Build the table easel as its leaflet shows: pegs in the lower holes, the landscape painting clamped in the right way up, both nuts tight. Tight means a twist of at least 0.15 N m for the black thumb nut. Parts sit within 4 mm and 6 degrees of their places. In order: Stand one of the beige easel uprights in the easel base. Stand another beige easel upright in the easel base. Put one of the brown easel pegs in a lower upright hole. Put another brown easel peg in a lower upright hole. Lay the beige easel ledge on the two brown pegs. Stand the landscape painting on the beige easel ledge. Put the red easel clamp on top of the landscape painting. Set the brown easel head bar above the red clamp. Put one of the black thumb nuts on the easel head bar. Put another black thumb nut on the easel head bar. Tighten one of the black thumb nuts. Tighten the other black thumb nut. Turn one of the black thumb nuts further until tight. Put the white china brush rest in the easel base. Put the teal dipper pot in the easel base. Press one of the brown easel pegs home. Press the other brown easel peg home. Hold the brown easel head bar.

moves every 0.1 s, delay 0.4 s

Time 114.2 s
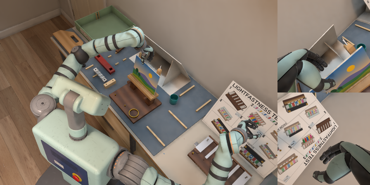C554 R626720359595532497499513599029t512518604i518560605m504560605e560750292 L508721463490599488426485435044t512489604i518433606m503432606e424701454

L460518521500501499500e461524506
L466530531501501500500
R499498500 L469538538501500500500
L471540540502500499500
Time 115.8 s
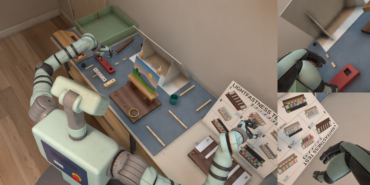C554 R625720359595532497499513599029t512518604i518560605m504560605e561750292 L448773515499600498422498438057t513496604i518426606m503425605e375738455

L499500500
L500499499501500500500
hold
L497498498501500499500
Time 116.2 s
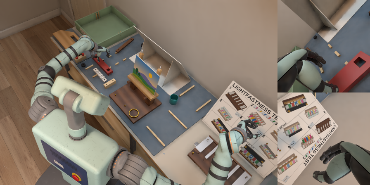C554 R625720359595532497499513599029t512518604i518560605m504560605e561750292 L444780522500600499422499438057t513496604i518426606m503425605e377741454

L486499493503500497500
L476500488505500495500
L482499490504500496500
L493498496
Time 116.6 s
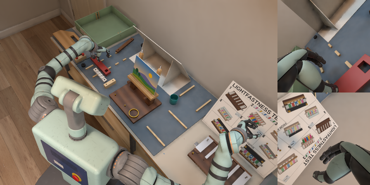C554 R625720359595532497499513599029t512518604i518560605m504560605e561750292 L443780522500600500422500438057t513496604i518426606m503425605e376741454

hold
hold
hold
hold
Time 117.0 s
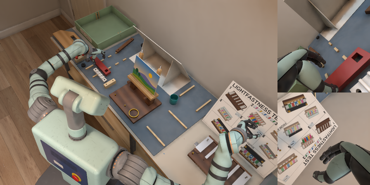C554 R625720359595532497499513599029t512518604i518560605m504560605e561750292 L437780519505600506422508438057t513496604i518426606m503425605e366742450

L498505498500500499500
L498513498
L499518499
L499520499500499500500
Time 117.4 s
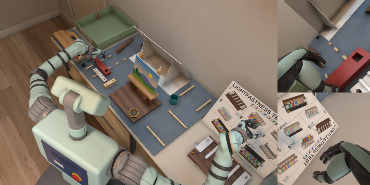C554 R625720359595532497499513599029t512518604i518560605m504560605e561750292 L437780519505600505422507438057t513496604i518426606m503425605e366742450

L500516499
L499510499
L499504498
hold
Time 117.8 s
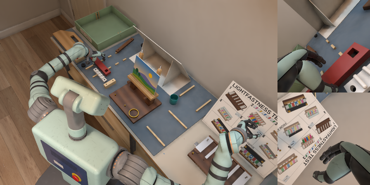C554 R625720360595532497499513599029t512518604i518560605m504560605e561750292 L437789519506600505422508438057t513496604i518426606m503425605e367746449

hold
L499499500
hold
Lt500495500i500502499m500503500
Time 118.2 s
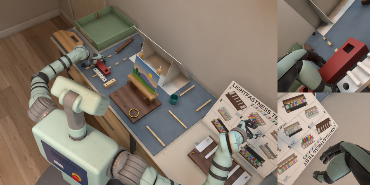C554 R625720359595532497499513599029t512518604i518560605m504560605e561750292 L437791518506600505422508438057t513496604i518426606m503425605e367747448

L500499499t500490500i500507499m500508500
Lt500488500i500512500m500512500
Lt500496500i500504500m500501500
Lt501483497i500511499m500504499
Lt500502500i500503500m500504500
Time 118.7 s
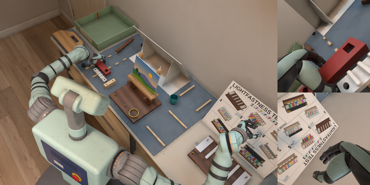C554 R625720359595532497499513599029t512518604i518560605m504560605e561750292 L437791519506600505422508438050t513492604i518428605m503428605e367748448

Li500499500m500505500
Lt501492499i500506499m500501500
L499498499t502471493i499516497m500505499
L499492499t504458483i499525492m500510497
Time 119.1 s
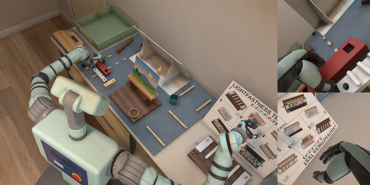C554 R625720359595532497499513599029t512518604i518560605m504560605e561750292 L437791519506600505422508438036t513484604i518435605m503434605e367748448

L500483498i499526492m500512496
L505471494t504464485m501513496
L511462488t504468488i500523494m501512497
L520457479499500501500t503473491i500520496m501509498
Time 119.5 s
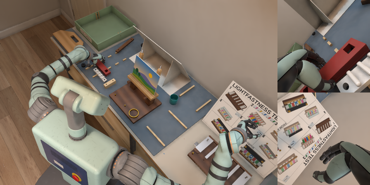C554 R625720360595532497499513599029t512518604i518560605m504560605e561750292 L437790519506600505422508438034t512482604i517436605m503435605e367747448

L528455471t502479494i500515497m500507498
L532454469498500502500t501484496i500512498m500505499
L533455471497501502500t501489498i500509499m500504500
L534454474497501502500t501491498i500507499m500503499
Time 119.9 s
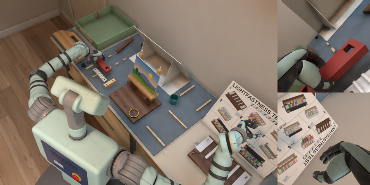C554 R625720359595532497499513599029t512518604i518560605m504560605e561750292 L440778515505600505422507437034t513482604i517436605m503435605e366740450

L536453475497500502500t501491498
L537452477497500503500t501489498i500508499m500503499
L537452478498501503500t501484497i500511498m500504499
L536452479498500503500t502477494i500516497m500507499
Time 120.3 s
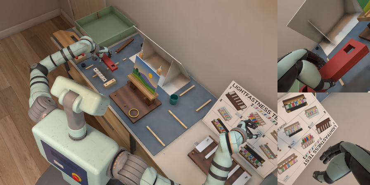C554 R625720359595532497499513599029t512518604i518560605m504560605e561750292 L457757501502600502422503437035t512484604i517436606m503435605e373731455

L536452479497500502500t502476493i500517496
L536452479497501502500m500508498
L536454479498500503500t502478494i499516496m500507498
L538457479498500503500t502479495i499515497
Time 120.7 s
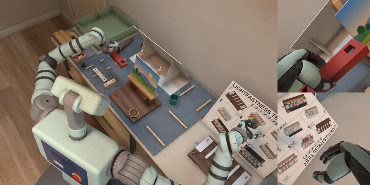C554 R625720359595532497499513599029t512518604i518560605m504560605e561750292 L471739492497600499422497437035t513483604i518436605m503435605e390719460

L539462478498500502500t502481495i499513497m500506498
L542475477497500503500t502482496i499512498m500505499
L545488476497500504500t502484496i499511498
L545499477497500503500t501485497m500504499
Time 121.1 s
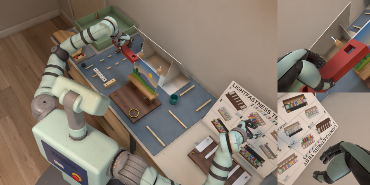C554 R625720359595532497499513599029t512518604i518560605m504560605e561750292 L488719483493600495422491438034t512483604i518437605m503435605e410703458

L541506479498500502500i500511498
L529507485499500502500t501484497
L517504491
L506501496500500499500t501482496i500512498m501505499
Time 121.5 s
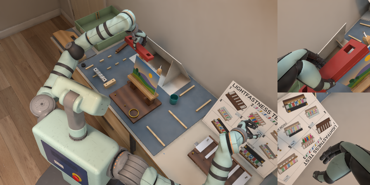C554 R625720359595532497499513599029t512518604i518560605m504560605e561750292 L510710472486598489423482438035t513483604i517436605m503435605e433694449

hold
hold
L498499499t502484496
hold
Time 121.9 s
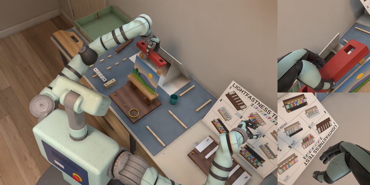C554 R626720359595532497499513599029t512518604i518560605m504560605e561750292 L520712467484598487424479439035t513483605i518436606m503435605e442694442

L498500499500499498500
L497502499501498496500t502483496
L496504499501498496500t502481496i499513498m500506499
L496505499500499497500t502481495i499513497
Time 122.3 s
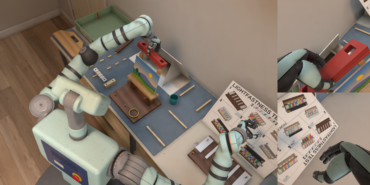C554 R625720359595532497499513599029t512518604i518560605m504560605e561750292 L520713467484598487424480439035t513483605i518436606m504435605e442694442

L497506498500500498500
L497507497t502482496
L496509498
L496511498
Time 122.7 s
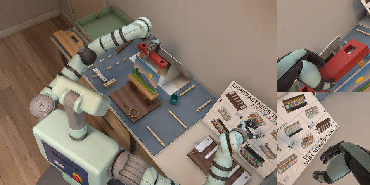C554 R625720359595532497499513599029t512518604i518560605m504560605e561750292 L519715467489599488424484437035t513483604i518436606m504435605e438697446

L496513498
L495512497
L495513497
L496512498t501483496i500512498m500505499
